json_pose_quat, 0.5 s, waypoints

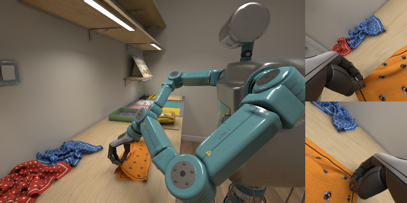R 566 -138 792, 1 0 -100, 99 -14 1, 1, tips 16 44 120, 20 58 123, 4 61 123. L 549 133 839, 2 0 -100, -98 -18 -2, 0, tips 16 -41 123, 21 -56 125, 4 -55 124. Base. Camera 308 655 1220, 20 -96 -22, -98 -20 1
{"right": {"position": [0.566, -0.138, 0.792], "rotation": [0.004, 0.756, 0.654, 0.006], "gripper": 0.001, "thumb": [0.016, 0.044, 0.120], "index": [0.020, 0.058, 0.123], "middle": [0.004, 0.061, 0.123]}, "left": {"position": [0.549, 0.133, 0.839], "rotation": [0.008, -0.767, 0.642, -0.006], "gripper": 0.000, "thumb": [0.016, -0.041, 0.123], "index": [0.021, -0.056, 0.125], "middle": [0.004, -0.055, 0.124]}, "base": [0.000, 0.000, 0.000]}

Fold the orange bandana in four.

{"right": {"position": [0.565, -0.139, 0.788], "rotation": [0.003, 0.757, 0.654, 0.004], "gripper": 0.000, "thumb": [0.016, 0.048, 0.120], "index": [0.021, 0.053, 0.123], "middle": [0.004, 0.057, 0.124]}, "left": {"thumb": [0.016, -0.048, 0.121], "index": [0.021, -0.048, 0.122], "middle": [0.004, -0.053, 0.123]}}
